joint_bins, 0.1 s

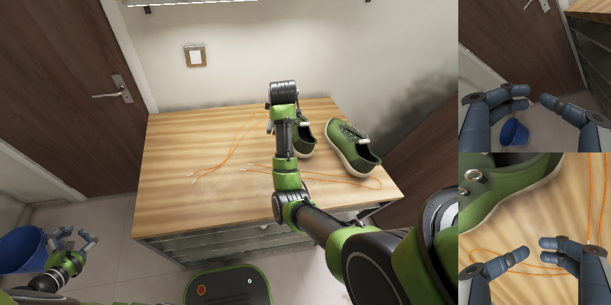R joints 2 28 106 -14 -96 -165, 628 -270 964, -1 0 -100, -91 40 1, 13, tips 0 -16 129, 12 14 131, -12 15 131. L joints 75 -19 128 54 -109 -11, 351 461 888, 92 24 -30, 0 -79 -62, 13, tips 0 16 129, 12 -15 131, -12 -15 131. Torso joints 547. Base. Camera 106 -11 1544, 59 -9 -80, -15 -99 0

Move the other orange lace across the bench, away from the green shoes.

128 137 110 128 137 130 27 128 128 128 128 128 128 128 128 128 128 128 128 128 128 128 27 128 128 128 128 128 128 128 128 128 128 128 128 128
